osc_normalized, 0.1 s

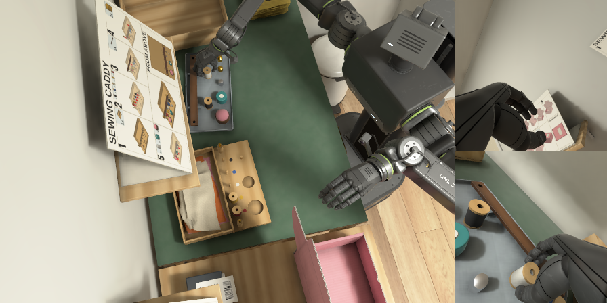R 472 -438 36, 0 0 -100, 97 -24 -1, 33, tips 12 16 105, 20 62 105, 6 62 105, -8 34 55, -18 33 50. L 492 240 491, 84 4 -54, -54 -3 -84, 26, tips 13 -20 104, 18 -59 105, 4 -59 105, -11 -60 102, -23 -61 92. Base. Camera 776 379 1458, -14 -33 -93, -87 49 -4

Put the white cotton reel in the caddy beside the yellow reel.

[0.000, 0.000, 0.000, 0.000, 0.000, 0.000, 0.38, 0.000, 0.000, 0.000, 0.000, -0.009, 0.000, 0.000, -0.009, 0.000, 0.000, 0.000, 0.000, 0.000, 0.000, 0.000, 0.000, 0.000, 0.000, 0.000, 0.000, 0.000, 0.36, 0.000, 0.000, 0.000, 0.000, 0.000, 0.000, 0.000, 0.000, 0.000, 0.000, 0.000, 0.000, 0.000, 0.000, 0.000, 0.000, 0.000, 0.000]
